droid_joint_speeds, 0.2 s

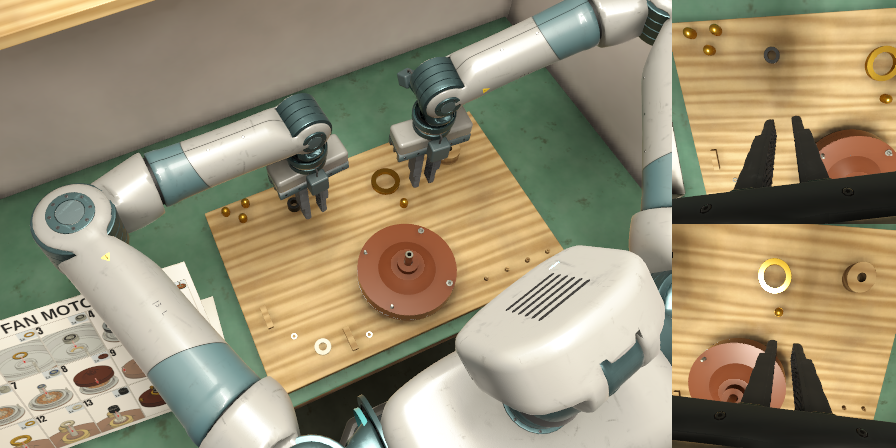R joints 108 35 -113 122 -84 72 -92, 504 -150 164, 1 -1 -100, -9 -100 1, 19. L joints 94 25 -97 110 91 -84 90, 536 58 151, 0 -1 -100, 8 -100 1, 21. Torso joints 756. Base. Camera 21 214 1128, 42 -16 -89, -41 -91 -3

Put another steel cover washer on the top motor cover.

[-0.04, -0.43, 0.09, 0.34, -0.11, -0.08, 0.79, 0.85, 0.06, 0.37, 0.02, -0.16, 0.08, -0.08, -0.52, 0.84, 0.004, 0.000, 0.000, 0.00]
